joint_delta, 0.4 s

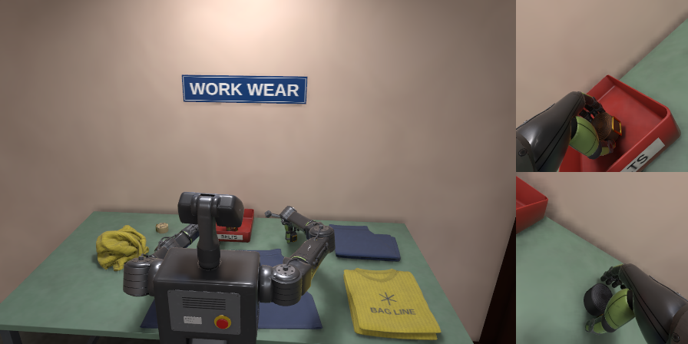R joints 87 28 -98 57 -125 50 -121, 727 -249 25, 14 -3 -99, 96 -23 14, 80, tips 15 -1 124, 21 94 125, 4 94 125, -12 95 122, -28 94 107. L joints 67 5 -49 49 26 -50 26, 747 42 46, 29 -7 -95, -94 19 -30, 50, tips 16 -13 124, 21 -78 126, 4 -78 125, -12 -72 122, -27 -75 109. Torso joints 332. Base. Camera -865 -206 994, 92 7 -37, 8 -100 0

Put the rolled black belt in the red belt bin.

R500500500500500500500501t500500500i500500500m500500500r500500500l500502499 L497498500494498507500485t500484498i500509499m501507499r500500500l500500500
